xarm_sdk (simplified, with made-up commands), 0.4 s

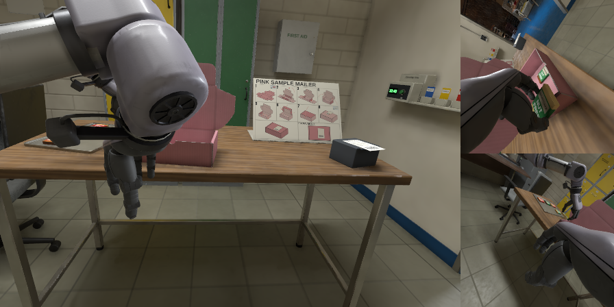R 445 -157 902, -2 11 -99, -16 98 11, 50, tips 15 15 124, 23 79 126, 5 79 126, -14 80 121, -35 80 109. L 492 291 916, 13 32 -94, -92 38 0, 50, tips 14 -16 124, 24 -83 125, 5 -79 125, -12 -42 57, -28 -39 52. Base. Camera 440 -514 1097, 43 84 -33, 90 -43 6
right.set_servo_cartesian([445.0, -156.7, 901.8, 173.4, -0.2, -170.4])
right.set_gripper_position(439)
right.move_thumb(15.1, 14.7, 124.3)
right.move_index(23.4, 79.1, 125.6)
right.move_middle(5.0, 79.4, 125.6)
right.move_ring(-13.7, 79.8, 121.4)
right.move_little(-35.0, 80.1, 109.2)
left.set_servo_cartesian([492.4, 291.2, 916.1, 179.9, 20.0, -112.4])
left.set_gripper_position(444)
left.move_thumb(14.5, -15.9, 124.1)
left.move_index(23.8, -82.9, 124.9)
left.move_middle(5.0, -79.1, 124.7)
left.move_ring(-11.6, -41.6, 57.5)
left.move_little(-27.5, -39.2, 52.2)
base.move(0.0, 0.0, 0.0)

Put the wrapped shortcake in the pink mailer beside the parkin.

right.set_servo_cartesian([445.0, -155.8, 901.7, 173.3, -0.2, -170.4])
right.set_gripper_position(442)
right.move_thumb(15.2, 14.6, 124.3)
right.move_index(23.7, 79.7, 125.6)
right.move_middle(5.0, 80.0, 125.5)
right.move_ring(-14.0, 80.0, 121.4)
right.move_little(-34.9, 80.2, 109.2)
left.set_servo_cartesian([575.9, 261.7, 887.0, 179.8, 19.9, -117.9])
left.set_gripper_position(313)
left.move_thumb(15.0, -22.6, 123.2)
left.move_index(23.8, -78.1, 124.6)
left.move_middle(5.0, -76.8, 125.1)
left.move_ring(-11.4, -40.8, 58.2)
left.move_little(-27.2, -38.8, 52.4)
